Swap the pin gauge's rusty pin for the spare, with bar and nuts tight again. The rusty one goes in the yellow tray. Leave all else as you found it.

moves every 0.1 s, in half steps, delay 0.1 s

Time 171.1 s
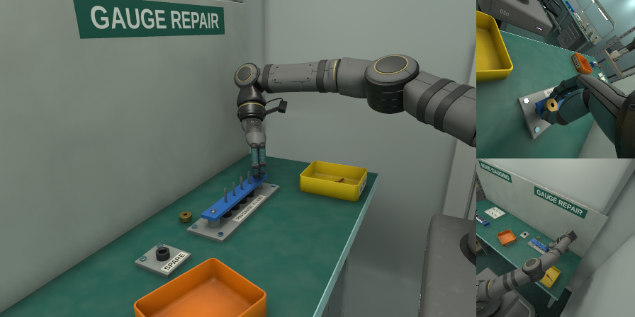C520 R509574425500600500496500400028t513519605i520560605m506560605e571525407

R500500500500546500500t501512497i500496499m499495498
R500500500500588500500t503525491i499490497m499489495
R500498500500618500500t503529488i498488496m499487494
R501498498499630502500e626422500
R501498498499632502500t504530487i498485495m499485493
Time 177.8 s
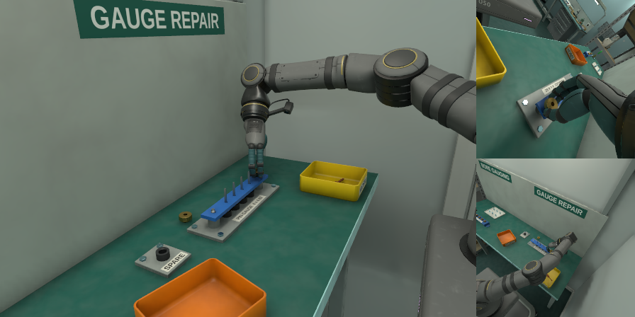C520 R509574426500600500473501404018t513524604i520555605m505555605e578521409

R499498497499632502500t501510497
R498498499499632502500t501514496i499494499m500494498e580406454
R498498499499632502500t502521493i499491497m500492497
R498500499499630502500t503523491i498490496m500490496
R499502497500626500500t503525490i498490496
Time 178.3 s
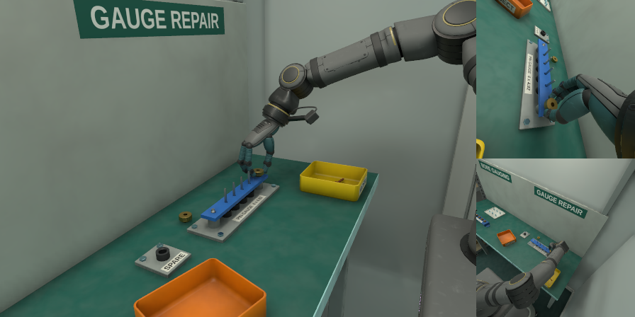C520 R509574426501600500405501470019t512524604i520555605m505555604e598501402

R500502500500620500500t504523491i498491497
R500500500502608501500t504525490i499489497m499489496
R499498502502594501500t505524491e423456388
R497496501502584501500t504522492i498489497e434478407
R497498501500584500500t504520493i498490497m500490496
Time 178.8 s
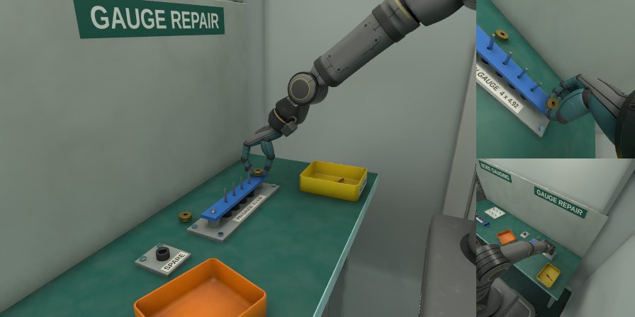C520 R509574425501600500413501548017t512525604i520555605m505556605e586483377

R497498501500590500500t503517494i498492498m500492497
R499498502503598499500t502514496i498493498m500494498e444508451
R499498502503608499500t502513496
R498498504504620497500t502512497
R498498504503628499500t502511497i499494498m500495498
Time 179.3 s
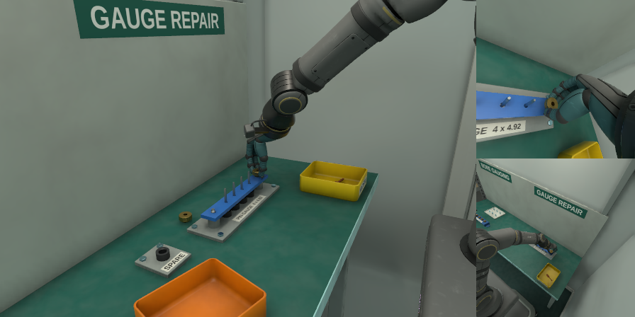C520 R509574425500600498462501593018t513525604i520556605m505556605e573483364

R499498502503632499500t501511497
R500498500501632498500t502515495
R500498500501628498500t502518494i499493498m500494498
R500498500500596500500t503522492i499491497m500492497
R502498501500552500500t503524491i499489497m500490496
